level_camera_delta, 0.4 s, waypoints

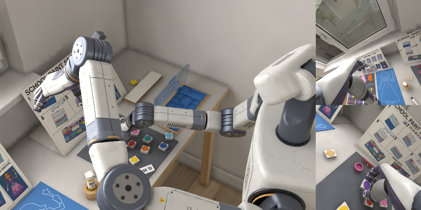R -157 1274 1116, 0 100 0, -88 0 48, 25, tips 15 28 124, 23 68 125, 6 67 125, -10 43 56, -22 42 51. L -252 792 827, 0 100 0, 98 0 -21, 96, tips 15 12 123, 21 -106 124, 4 -106 125, -13 -107 122, -28 -104 102. Base. Camera 1310, -1 69 72, 100 1 0

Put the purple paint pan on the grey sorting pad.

R498520479500506500485t501519494i499491498m500489496r500499500l500500500 L500500500 B500500500
